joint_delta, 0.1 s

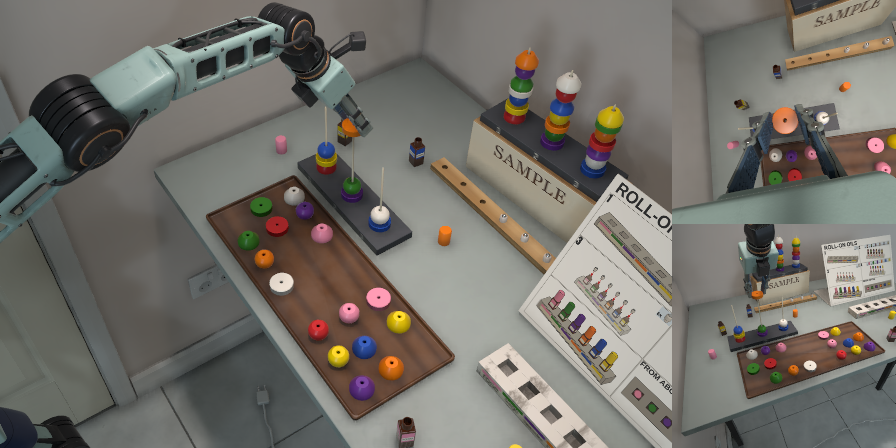R joints 4 60 23 44 -27 50 14, 837 61 219, 48 1 -88, 2 -100 0, 40. Torso joints 373. Camera 197 -749 1091, 39 53 -75, 80 -60 -1

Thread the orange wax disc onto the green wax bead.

R500503496512498485505499
